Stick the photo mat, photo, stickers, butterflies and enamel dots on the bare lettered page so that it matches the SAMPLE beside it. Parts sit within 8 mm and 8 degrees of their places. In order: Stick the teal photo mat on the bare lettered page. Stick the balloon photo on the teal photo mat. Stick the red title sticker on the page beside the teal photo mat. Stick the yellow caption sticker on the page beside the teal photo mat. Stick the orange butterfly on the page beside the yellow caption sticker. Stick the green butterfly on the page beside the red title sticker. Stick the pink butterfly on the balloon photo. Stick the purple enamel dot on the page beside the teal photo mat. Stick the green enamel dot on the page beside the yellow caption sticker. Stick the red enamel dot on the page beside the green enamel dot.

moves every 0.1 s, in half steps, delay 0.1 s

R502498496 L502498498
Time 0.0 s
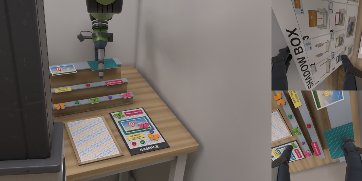C531 R472650544500600500487500599126t500425646i512574647m488574647e481563481 L319629517478588542508545411126t500575645i512426647m488426647e366585431

hold
hold
L500498498
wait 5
R500496498500498500500t500501500i500499500m500499500 L502496498
R500494500500488500500t500509500i500491500m500491500 L500486500504500502500
R500492504500478500500t500512500i500488500m500488500 L500470502510500504500
R502490508500466500500t500511500i500489500m500489500 L498452504516500507500
R502488510500456500500t500502500i500499500m500499500 L498438502520500509500
R504486510500452500500t500515502i500489502m500489502 L502430494522500511500
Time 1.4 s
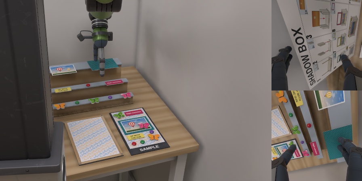C531 R472649545500600500478500598109t500436646i512562647m488562647e480562482 L319625518477586546507548413126t500575645i512426647m488426647e366585430

R504486510500450500500t500502500i500499500m500499500 L507428484524502511500
R502486510500450500500t500515501i500488501m500488501 L513430474524502511500
R502486510502448500500t500496498i500502498m500502498 L515434467524502511500
R502484510502448500500t500507500i500496500m500496500 L515444469520500509500
R502486512502448500500t500493499i500505499m500505499 L511456474514500508500
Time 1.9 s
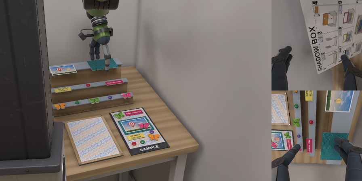C531 R472647548500600500448500585090t500447647i512554648m488554648e478562482 L320612516471576558502561421126t500575645i512426647m488426647e370588423

R502486512500450500500t500495499 L507470484
R502488512500450498500 L504484490504500502500
R502488512500450498500
R502486512500448500500
R504486512500448500500
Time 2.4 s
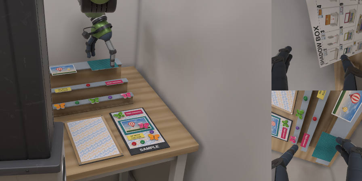C531 R473645550500600500422500563101t500440646i512559647m488559647e476563480 L321606513469571563500566425126t500575645i512426647m488426647e372589418

R504484510500448500500
R504486510500450500500 L502498498
R502486510500450500500
R502486512502450500500
R502488512502448500500
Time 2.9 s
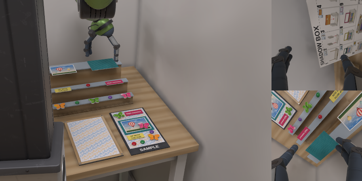C531 R473642553500600499406500533102t500440645i512559647m488559647e475567477 L321606513469571563500567425126t500575645i512426647m488426647e372589418

R502488512502448500500
R502486512500448500500
R502486512500450500500
R502486512500450500500
R504486512502450500500
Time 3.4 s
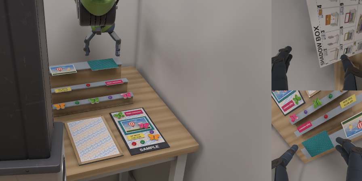C531 R473640556500600500400500500102t500440645i512559647m488559647e476570473 L321606513469571563500567425126t500575645i512426647m488426647e372589418

R504488512502450500500
R504488510502454500500
R502490510500462500500
R502492504500474500500
hold
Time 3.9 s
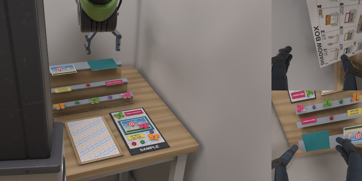C531 R474638558500600500405500468102t500440645i512559647m488559647e477573469 L321606513469571563500567425126t500575645i512426647m488426647e372589418

hold
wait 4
L502498496
R502498496
hold
hold
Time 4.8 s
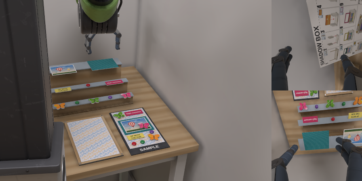C531 R474638559500600500407500463102t500440645i512559647m488559647e477574468 L321606513469571563500567425126t500575645i512426647m488426647e372589418

hold
R500500498
R500510498e498508504 L502508498e500510502
R500524498e498522504 L502524498e500526502
R500538498e498538502 L502538498e500540502
R502540498e500542502 L500540498e500544502
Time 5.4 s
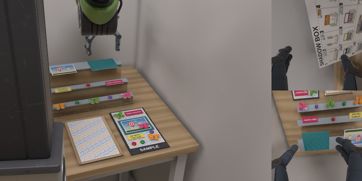C531 R474640559500600500407500463102t500440645i512559647m488559647e477575468 L321608513469571563500567425126t500575645i512426647m488426647e372590418

R502530498e500532502 L500530498e500534502
hold
hold
hold
hold
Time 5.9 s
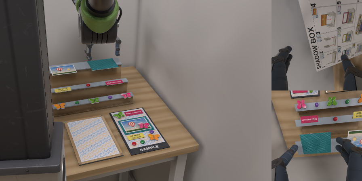C531 R474644559500600500407500463102t500440645i512559647m488559647e477581468 L321613513469571563500567425126t500575645i512426647m488426647e372596418

hold
hold
R498510506
R496522512
R497534520
R495540522
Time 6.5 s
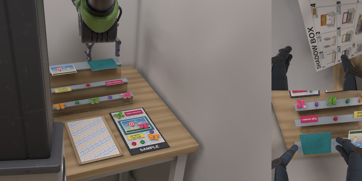C531 R474646559500600500407500463102t500440645i512559647m488559647e477580469 L321613513469571563500567425126t500575645i512426647m488426647e372596418

R497540520
R497538516
R498532510
R500526504
R502516500
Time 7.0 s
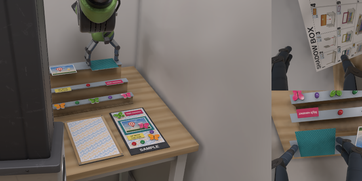C531 R473653563500600499407500463102t500440645i512559647m488559647e475575475 L321613513469571563500566425126t500575645i512426647m488426647e372596418

hold
R502508496500500498500
Rm500499500
Ri500499500
hold
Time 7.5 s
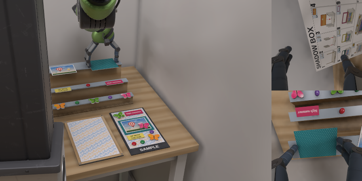C531 R473655564499600500407499463103t500440645i512560647m488560647e475573477 L321613512469571563500567425126t500575645i512426647m488426647e372596418

R502506494502500498500t500501500i500496500m500495500
R502508494i500488500m500488500
Rt500506501i500495501m500495501
R502508496t500513501i500491501m500491501
Rt500519501i500488502m500489502
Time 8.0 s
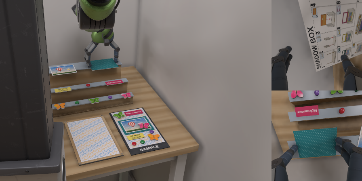C531 R473655564499600500407499463099t500441645i512557646m488556646e475574477 L321613512469571563500567425126t500575645i512426647m488426647e372596418

hold
Rt500514500i500487501m500488501
Rt500513499i500488500m500487500
hold
R502502494i500487500
R504492494
R504480494
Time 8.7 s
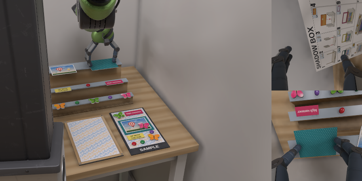C531 R473655564499600500407499463087t500449645i512553646m488553647e475573477 L321613513469571563500567425126t500575645i512426647m488426647e372596418

R504470494
R502468496
R500474496
R500484496
hold
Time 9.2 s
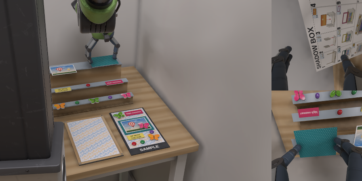C531 R473650564500600500407500463087t500449645i512553646m488553647e476576474 L321613513469571563500567425126t500575645i512426647m488426647e372596418

hold
hold
hold
hold
R501498476
R500498450
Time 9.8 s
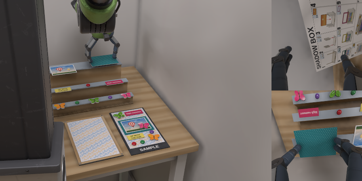C531 R473650564500600500407500463087t500449645i512553646m488553647e476576474 L321613513469571563500567425126t500575645i512426647m488426647e372596418

R499500414
R498502386
R498508366
R497516358
R495526356
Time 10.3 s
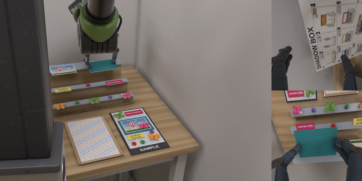C531 R473650549500600501407501463087t500449645i512553646m488553647e478587458 L321613513469571563500566425126t500575645i512426647m488426647e372596418

R497538358
R495546360
R497552362
R498554364
R498554364
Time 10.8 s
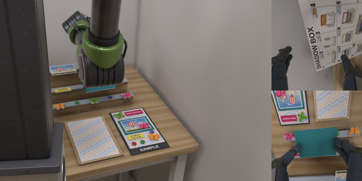C531 R472657522500600501407501463087t500449645i512553646m488553647e483596433 L321613513469571563500566425126t500575645i512426647m488426647e372596418

R498554364
R498556364
R498556364
R498556368
R498556384
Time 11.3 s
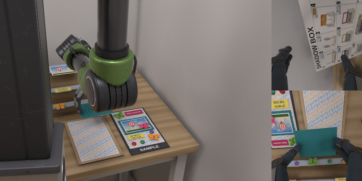C531 R471668496501600501407501463087t500449645i512553646m488553647e491598412 L321613513469571563500567425126t500575645i512426647m488426647e372596418

R499558406
R500554438
R501546466
R502530486
hold
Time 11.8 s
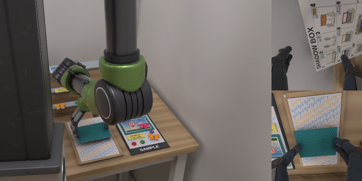C531 R471679480501600501407501463087t500449645i512553646m488553647e497596403 L321613513469571563500567425126t500575645i512426647m488426647e372596418

R500506498
hold
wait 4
R502502500
hold
hold
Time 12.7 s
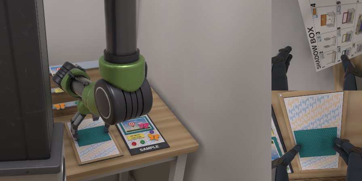C531 R471681479500600500407500463087t500449645i512553646m488553647e497597403 L321613513469571563500566425126t500575645i512426647m488426647e372596418

hold
R500500500t500507500i500494500m500494500
R500496500t500500501i500500501m500500501
R500486498t500498500i500502500m500502500
R498476496t500497500i500503500m500503500
R478476487498502504500t500493500i500505500m500505500
R455484477496500508500i500502500m500502500
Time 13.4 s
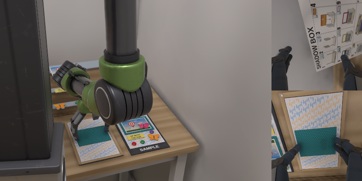C531 R471679479500600500407500463090t500448645i512554647m488554647e497596402 L321613513469571563500566425126t500575645i512426647m488426647e372596418

R435492470494500512500t500496500
R429498468494500514500t500499500
R445506474
R467512483
R488518492
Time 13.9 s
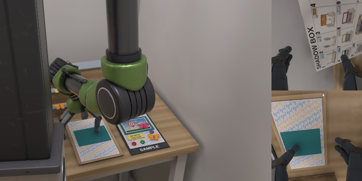C531 R460678475494600498407493463097t500442646i512556647m488556647e498597404 L321613513469571563500566425126t500575645i512426647m488426647e372596418

R498518496
R500514498
hold
R502508498
hold
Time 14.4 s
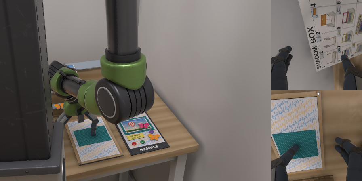C531 R458680474494600498407493463097t500442645i512556647m488556647e498597405 L321613512469571563500567425126t500575645i512426647m488426647e372596418

hold
hold
R502486502t500501500
R498464510
R487446542
R477436577500500500500
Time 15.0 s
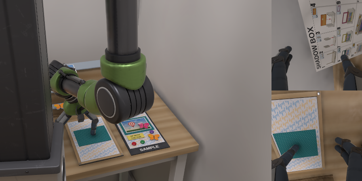C531 R458678474493600497407493463097t500443645i512556647m488556647e498597405 L321613513469571563500566425126t500575645i512426647m488426647e372596419

R465436607502500498500
R462438621502500496500t500499500
R460440627502500496500
R460440629502500496500
R460440629502500496500
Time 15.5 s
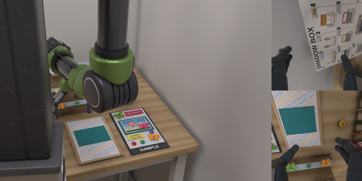C531 R452667493494600498407494463097t500442645i512556647m488556647e488598417 L321613513469571563500566425126t500575645i512426647m488426647e372596418

R460440629502500496500
R460440629502500494500
R460440629504500494500
R458440629
R460444627504500496500
